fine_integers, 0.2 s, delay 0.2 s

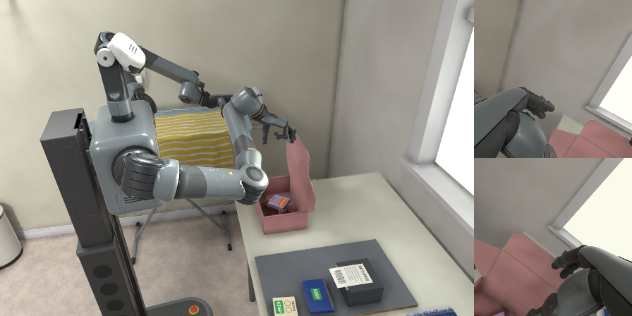R 560 126 357, 6 0 -100, 99 -11 6, 84, tips 35 4 125, 29 106 122, 6 102 125, -13 40 70. L 466 338 392, 50 -69 -52, -82 -58 -2, 96, tips 17 13 122, 29 -106 123, 6 -107 125, -18 -107 121. Base. Camera 159 -996 1034, 18 83 -53, 97 -24 -5
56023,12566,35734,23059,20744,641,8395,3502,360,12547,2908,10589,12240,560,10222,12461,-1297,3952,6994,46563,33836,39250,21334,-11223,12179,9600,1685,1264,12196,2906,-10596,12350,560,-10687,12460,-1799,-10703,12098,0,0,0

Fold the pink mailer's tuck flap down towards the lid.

56022,12555,35722,23055,20746,639,2735,6107,10121,7520,3247,13981,9959,560,14818,10625,-2109,13901,10184,46566,33830,39248,21335,-11225,12179,9600,1683,1261,12196,2905,-10594,12350,560,-10685,12460,-1799,-10705,12098,17,0,-2
